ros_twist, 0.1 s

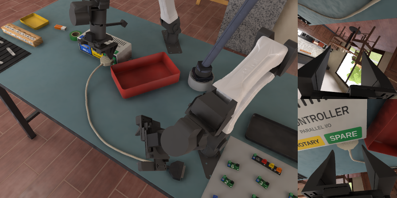R 382 -133 78, 14 16 -98, -75 66 0, 65. L 289 330 110, 79 -25 -56, 5 94 -34, 75. Camera 322 619 665, -11 -64 -76, -99 14 3

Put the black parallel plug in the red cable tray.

right_twist: {linear: {x: 0.088, y: 0.001, z: 0.166}, angular: {x: 0.13, y: -0.28, z: 0.07}}
right_gripper: {position: 0.073}
left_twist: {linear: {x: 0.000, y: 0.000, z: 0.000}, angular: {x: 0.00, y: 0.00, z: 0.00}}
left_gripper: {position: 0.075}
